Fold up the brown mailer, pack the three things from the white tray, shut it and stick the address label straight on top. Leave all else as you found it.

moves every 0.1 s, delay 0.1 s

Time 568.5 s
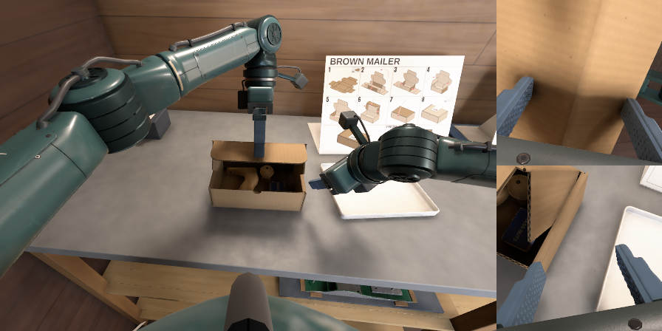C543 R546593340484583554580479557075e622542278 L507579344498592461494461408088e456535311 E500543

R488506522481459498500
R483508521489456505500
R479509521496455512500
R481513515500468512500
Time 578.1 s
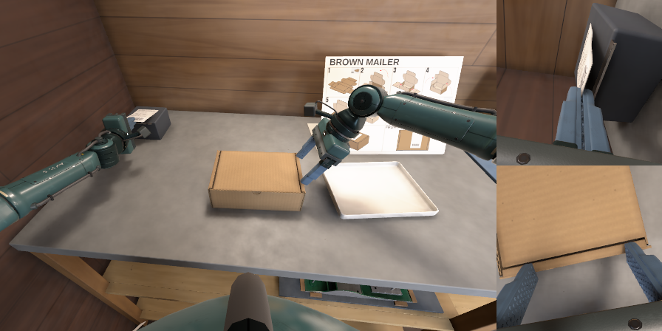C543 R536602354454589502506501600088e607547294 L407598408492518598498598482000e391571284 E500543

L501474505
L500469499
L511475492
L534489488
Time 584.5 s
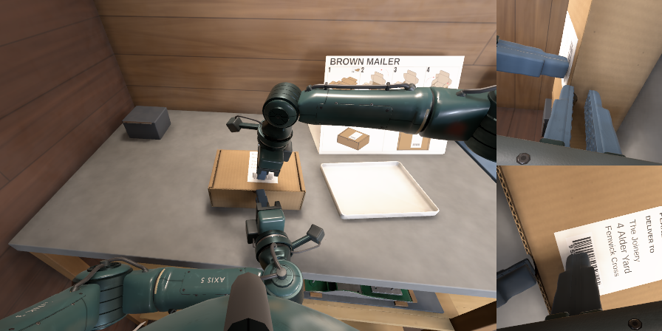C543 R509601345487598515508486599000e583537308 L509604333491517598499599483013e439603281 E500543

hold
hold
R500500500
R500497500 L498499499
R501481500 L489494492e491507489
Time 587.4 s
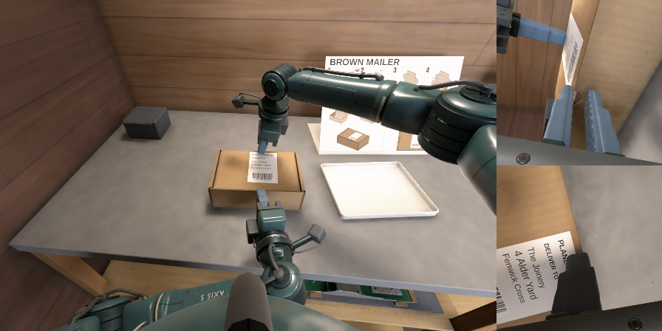C543 R510601371487598516508485599000e571540311 L509602332491517598499599483013e442610270 E500543

R499507472 L500500500
R498508466
R498508463
R498508462e514498496
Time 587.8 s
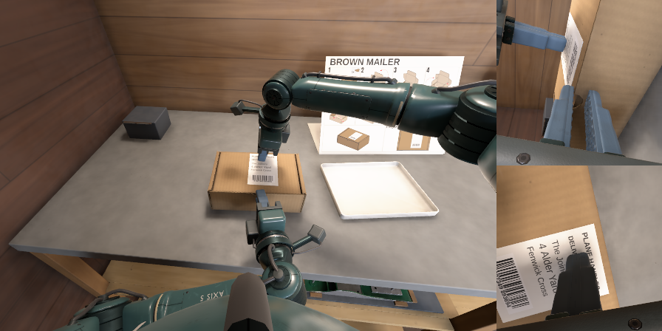C543 R510601361487598517508483598000e577539310 L509602332490518598499598482013e442610269 E500543

R498508464e512496496
R498508467e509498497
R498508473
R499507480
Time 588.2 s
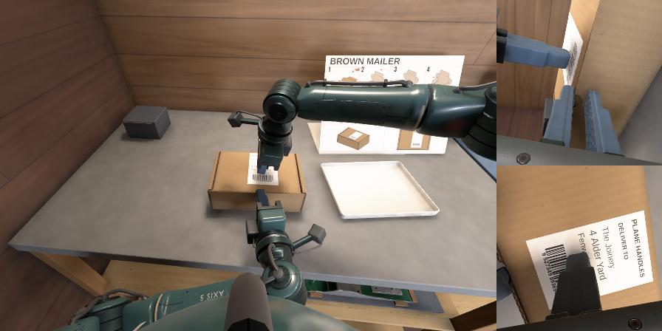C543 R509601350487598517508484598000e582536308 L509602332490518598499598482013e442610269 E500543

R499507486
hold
hold
hold
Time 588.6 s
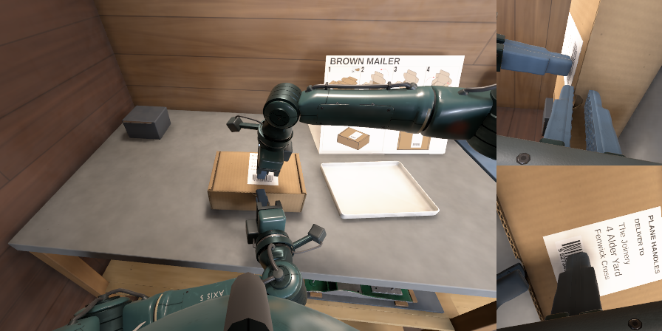C543 R509601347487598517508484598000e584536308 L509602332490518598499598482013e442610269 E500543

R501487496 L489493495
R504469495498500500540 L479487487501500500537
R514458498499500500540 L473484482
R525462498499500500540 L473484481
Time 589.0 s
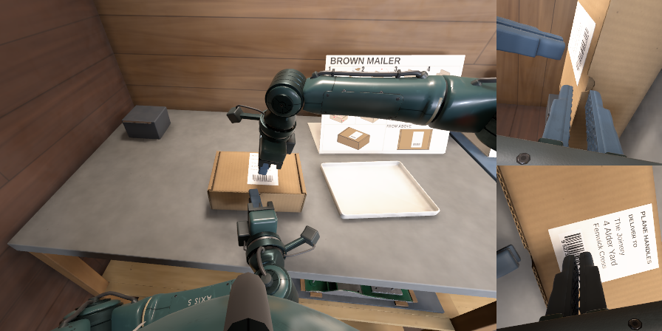C543 R510593345487598515507485599008e585534307 L504598328491517598499598483019e438610268 E500543

R534468499499500500537 L473484481e478498495
R535474498500500500500 L475485482e481500490
R523484498 L484490489e490501490
R509494499 L494497496
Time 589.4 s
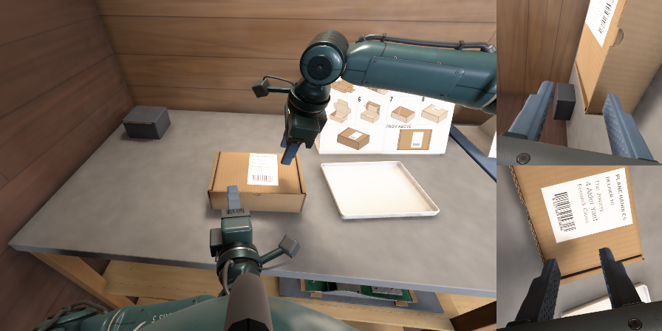C543 R523581345487598515507486599044e595528302 L493592321491517598500598483050e429610265 E500543

hold
hold
hold
hold
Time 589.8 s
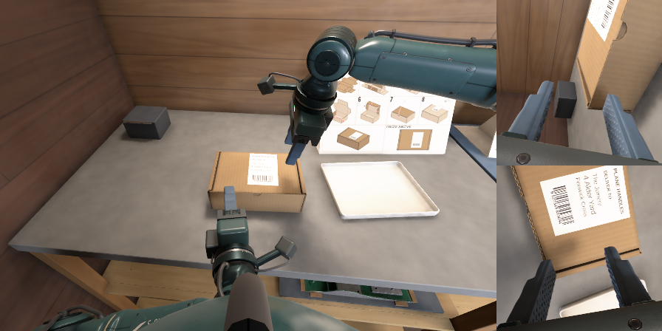C543 R524580344487598515507486599050e597528301 L492592321490517598499599483050e428611263 E500543

hold
hold
hold
hold
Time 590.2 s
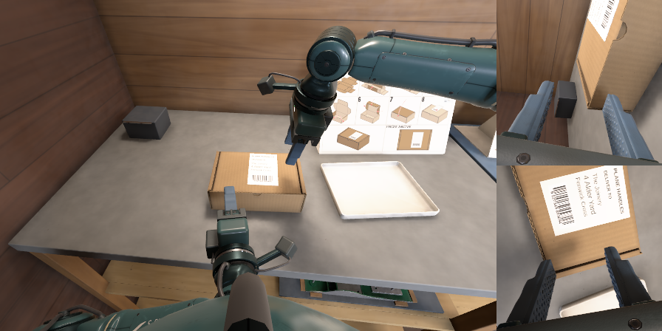C543 R524580344487598515507486599050e597528301 L492592321490517598500599483050e428611264 E500543

hold
hold
hold
hold
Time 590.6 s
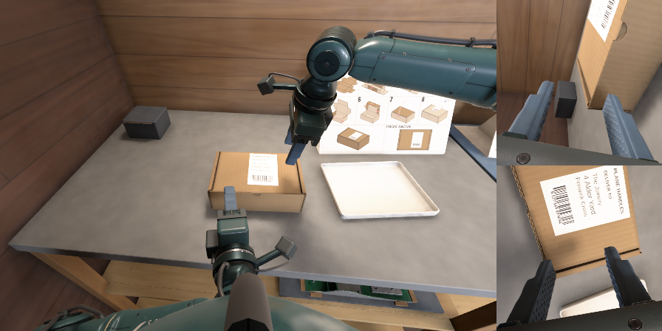C543 R524580344487598515507486599050e597528301 L492592321490517598500599483050e428611264 E500543

done
